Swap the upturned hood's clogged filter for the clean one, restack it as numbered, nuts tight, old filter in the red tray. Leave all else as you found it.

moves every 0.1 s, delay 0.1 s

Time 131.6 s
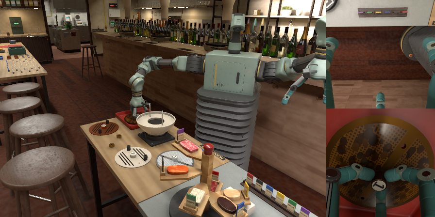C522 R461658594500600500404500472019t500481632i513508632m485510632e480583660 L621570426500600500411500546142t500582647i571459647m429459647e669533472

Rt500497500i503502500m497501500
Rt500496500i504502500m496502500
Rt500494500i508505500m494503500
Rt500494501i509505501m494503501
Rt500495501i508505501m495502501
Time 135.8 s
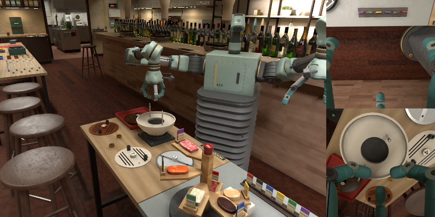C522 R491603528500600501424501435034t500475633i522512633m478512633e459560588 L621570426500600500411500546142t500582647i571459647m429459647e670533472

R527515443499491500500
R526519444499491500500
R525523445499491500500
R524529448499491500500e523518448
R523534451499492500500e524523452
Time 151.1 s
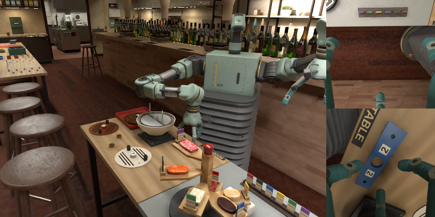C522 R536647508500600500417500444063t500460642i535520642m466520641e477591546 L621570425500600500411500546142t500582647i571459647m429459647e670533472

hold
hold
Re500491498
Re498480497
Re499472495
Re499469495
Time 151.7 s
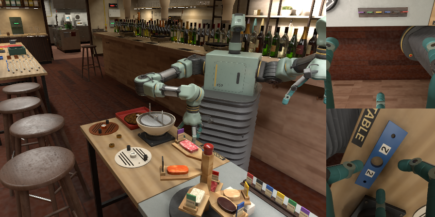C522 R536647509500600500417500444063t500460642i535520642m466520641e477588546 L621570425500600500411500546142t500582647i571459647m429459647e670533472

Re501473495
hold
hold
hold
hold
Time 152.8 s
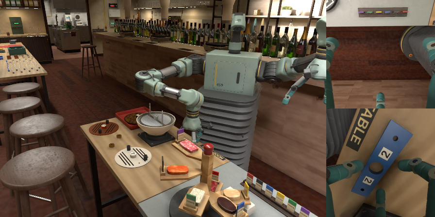C522 R536655509500600500417500444063t500460642i535520642m466520641e477584544 L621570425500600500411500546142t500582647i571459647m429459647e670533472

R500509501t500508494i490494491m509495491
R500506501t500510494i498499500m501499500
R500504501t500504499i497498501m503498501
R499503501t500506499i495496501m505496501
R499503502t500507499i492494498m510493497
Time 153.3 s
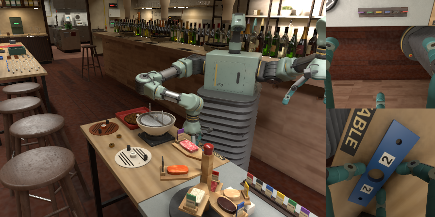C522 R536659508500600500417500444053t500465638i529518638m470518638e477586544 L621570425500600500411500546142t500582647i571459647m429459647e670533472

R499504502m509494497
Rt500509496i494495496m506495496
hold
R498504501
R498504501i498495498m501495498
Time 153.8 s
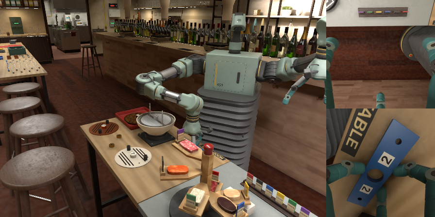C522 R536659509501600500417501444046t500465637i524516637m477516636e477587545 L621570425500600500411500546142t500582647i571459647m429459647e670533472

R499504501
R499504501i499495499m500495499
Rt500506499i503496500m498496500
Rt500504500i505497501m496497501
Rt500503501i506498502m494498502
Ri506499502m494500502
Rt500505500i503497501m497497500
R499503502t500509499i499494500m502494499
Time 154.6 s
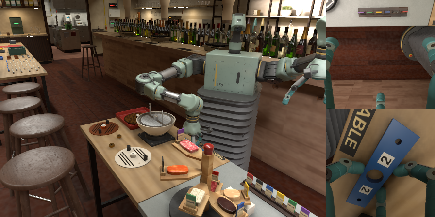C522 R536659508500600500417500444048t500464636i525516636m475516636e477587545 L621570426500600500411500546142t500582647i571459647m429459647e670533472

R499496502i498494499m503493498
R499487502t500510497i497493496m504493495
R499472502t500511495
R500457501
R500444501i495496496m505496496
R501437501
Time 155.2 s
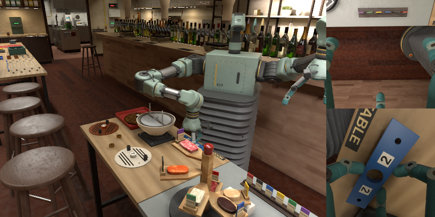C522 R536653508500600500417500444047t500464637i525515635m475516634e477582544 L621570425500600500411500546142t500582647i571459647m429459647e670533472

R500433501
R500433501
R500436502t500509496i496494498m504493498
R499442502
R493451506
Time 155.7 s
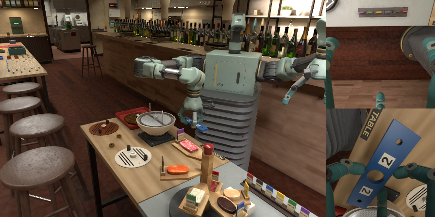C522 R536626508500600500417500444045t500465635i523517634m477517633e476563545 L621570425500600500411500546142t500582647i571459647m429459647e670533472

R484459510e491479519
R471466517e483483532
R459472523t500509497i497493498m503493498e476489544
R450477529e473491554
R445483532500501500500e474494559
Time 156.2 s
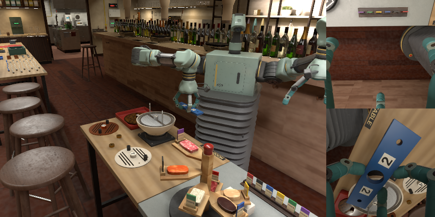C522 R528608513500600500417500444045t500465635i523517634m477516633e472553555 L621570425500600500411500546142t500582647i571459647m429459647e670533472

R444488533
R443493533
R445499532t500509497i498494498m502494498
R448503530i499494498
R456509526t500508497m501494498
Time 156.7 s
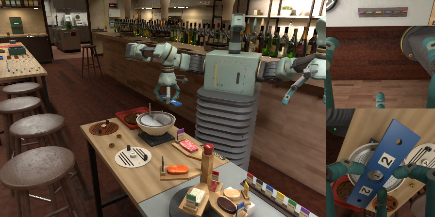C522 R504604526500600500417500445045t500465635i523516634m477516633e461552582 L621570426500600500411500546142t500582647i571459647m429459647e670533472

R465513520
R478517513
R489518507
R497513503
Rt500509497i498493498m502493498
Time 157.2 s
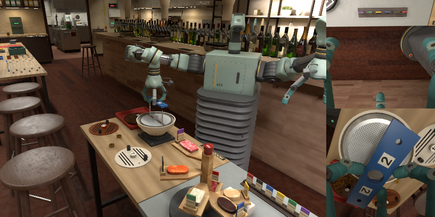C522 R490610534500600500417500445045t500465635i523516634m477516633e458557597 L621570426500600500411500546142t500582647i571459647m429459647e670533472

hold
R501498501
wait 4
R501498500
hold
hold
hold
R501501501500501500500
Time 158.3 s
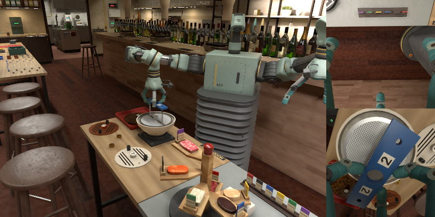C522 R489612534500600500417500445045t500465636i523516634m477516633e458558597 L621570426500600500411500546142t500582647i571459647m429459647e670533472

R501503501
R501505502i499493498m501493498
R501506502
R501507501
R501507501
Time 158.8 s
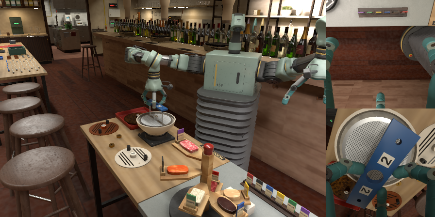C522 R490614534500600500416500446045t500464636i523516634m477516633e458559597 L621570426500600500411500546142t500582647i571459647m429459647e670533472

R500506501
R500505501
R500505501
R501505501
R501506501
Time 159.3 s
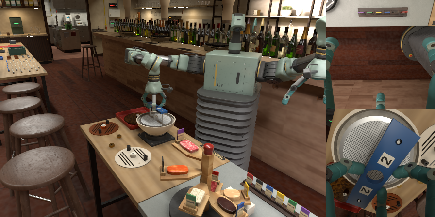C522 R489617534500600500416500446045t500464636i523516634m477516633e458560597 L621570426500600500411500546142t500582647i571459647m429459647e670533472

R501505501
R501503501
hold
hold
hold
R501508501t500510496i500493499
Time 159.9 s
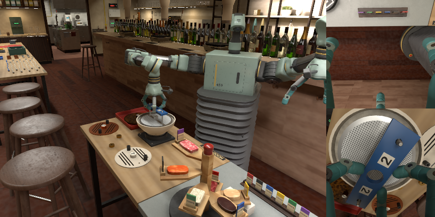C522 R490619534500600500416500446045t500464636i523516634m477516633e458562597 L621570426500600500411500546142t500582647i571459647m429459647e670533472

R500518501
R500526501
R500527501
R501523501m500493498
R501519501
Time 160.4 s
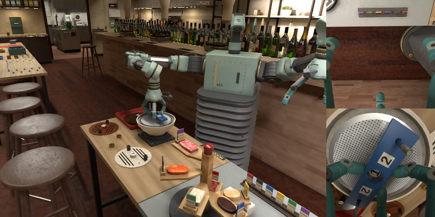C522 R489628534500600500416500446045t500465636i524516634m477516633e457565597 L621570426500600500411500546142t500582647i571459647m429459647e670533472

R501513501
R501508501t500507497i499496499m501496499
Rt500502499i500498500m500498500
Rt500499501i501500500m499500500
R500498500t500497504i502501500m498501500
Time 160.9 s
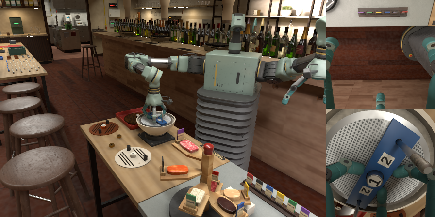C522 R490633534500600500416500446046t500464635i524516634m477516633e457568596 L621570426500600500411500546142t500582647i571459647m429459647e670533472

R501497501t500496505i503502500m497501500
R501495501t500494507i505502500m496502501
R501495501t500490509i512505509m489505509
R501496501t500492507i509503508m491503509
Rt500495504
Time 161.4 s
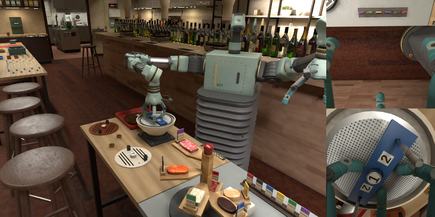C522 R489631534500600500416500446060t500461642i532520639m469520638e457567596 L621570426500600500411500546142t500582647i571459647m429459647e670533472

Rt500499500i500499501m499499502
Rt500501498m500499500
R501501502
R501499502
R501489502t500498501
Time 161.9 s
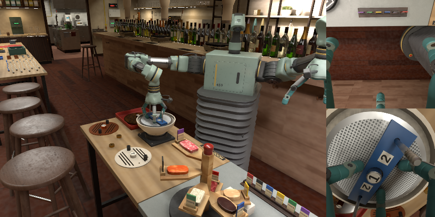C522 R489631534500600500416500446063t500461642i535521642m465520642e457567596 L621570426500600500411500546142t500582647i571459647m429459647e670533472

R501477502t500499500
R501462501
R501453500t500502498i496497495m504498495
R501450500500501500500t500508494i490494491m511494491
R500453498500502500500t500512491i490494491
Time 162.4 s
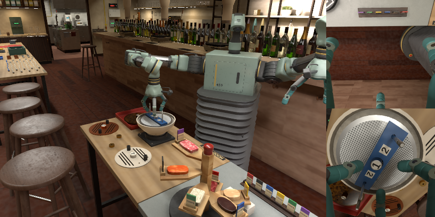C522 R490619534500600500416500446060t500461641i532519640m468519640e458563597 L621570426500600500411500546142t500582647i571459647m429459647e670533472

R499463490500504500500i491495495m509494495
R497473479500506500500i493496498m507496498
R494483463500508500500t500502499
R491490451500509500500t500503500
R490498443500510500500i500499500m501500500
